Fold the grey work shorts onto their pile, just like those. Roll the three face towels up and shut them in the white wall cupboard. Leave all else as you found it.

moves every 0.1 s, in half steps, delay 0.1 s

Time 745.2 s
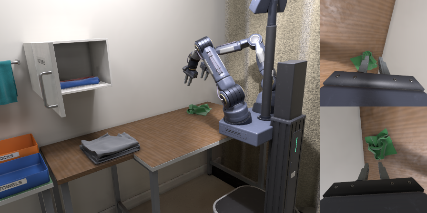C517 R582599746476593528561537430028e666527698 L546603718476593529438463569028e563525626

R541554522487486491500 L546560508487486491500
R537552523492488492500 L542558511491486490500
R535552524494488491500 L542558511494486491500
R536554525494488491500 L542558511494486491500
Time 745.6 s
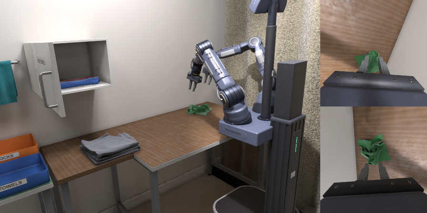C517 R590610751480596519570528434028e668532704 L555616721480596519429472565028e566530636

R534556526494488491500 L543560513494488491500
R530554527494488491500 L543558513494488491500
R528556528494488491500 L543560513494486491500
R526556528494488491500 L541560514495486491500
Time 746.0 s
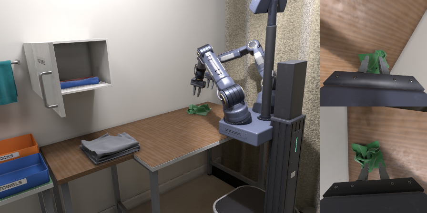C517 R597622758485598512577520440028e668539710 L564628724484598512422480559028e569537645

R524556529495488491500 L541560514495486491500
R522558529495488491500 L543562515494486491500
R522556527494490491500 L544560517494486491500
R520556528494490491500 L542560518495488491500
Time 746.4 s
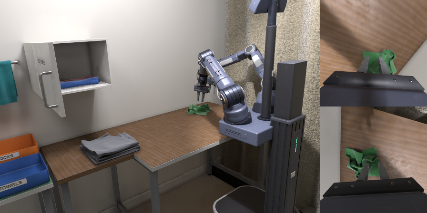C517 R601634764490599507583512446028e666547716 L573641728489599507415488551028e572547654

R518558528494488493500 L542560516495488491500
R516558527496488493500 L540560516494486491500
R511540518496492495500 L528542511496490493500
R504518507 L512518505
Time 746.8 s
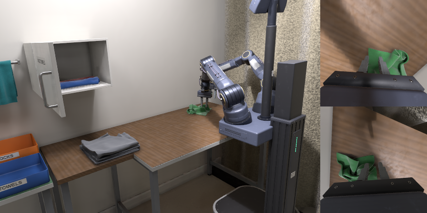C517 R604646770495600502587506452028e663557721 L581653732495600502410495544028e576557661

hold
hold
L499498496
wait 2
R497496497
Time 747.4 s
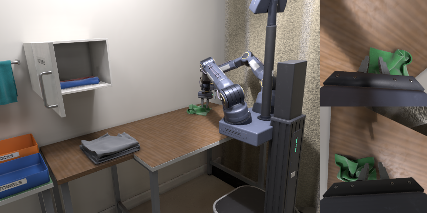C517 R605646770495600502588506452028e663558721 L581653732496600502410495544028e575558661

hold
hold
hold
R493510496 L501504498
R487522497 L502510499
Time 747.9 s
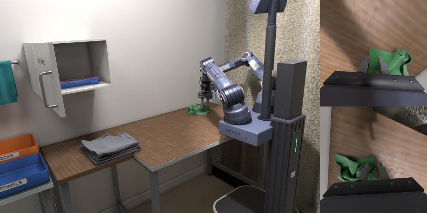C517 R604646770495600502587506452028e663558721 L581653732496600502410495544028e575558661

R484530496501500498500 L502516499
R486528495 L502516499
R486528495 L502516499
R489528497 L502514499
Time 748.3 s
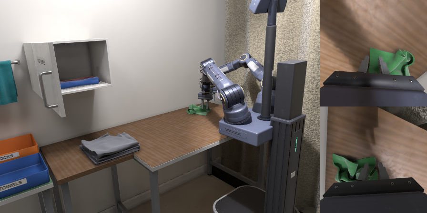C517 R601652770496600503588505452028e659562722 L581657732496600502410495544028e576560663

R490530494500498500500 L501516498
R492530492 L499518498
R494530493 L499520498
R496530493e496526507 L499520498
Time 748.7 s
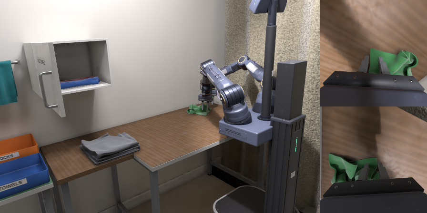C517 R599659769496600502588505453028e657566723 L582661732496600502410495544028e576563664

R498530492 L499520496
R497528488 L499520496
R493524483 L501522496
R490522480 L501522498
